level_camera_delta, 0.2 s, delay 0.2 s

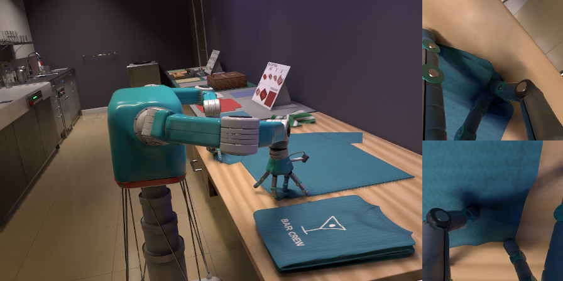R 172 543 1142, 0 100 0, -57 0 -82, 43, tips 0 -29 123, 95 0 110, 0 28 123, -93 0 111. L -32 544 1596, -1 100 1, -98 0 -18, 0, tips 0 6 121, 82 0 120, 0 -6 121, -75 0 122. Base. Camera 1357, -3 29 96, 99 11 0

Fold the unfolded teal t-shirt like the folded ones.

R500505501501500500504t500496502i502500499m500499500r496500497 L501500500500500500500t500476480i503500498m500533468r500500500 B500500500
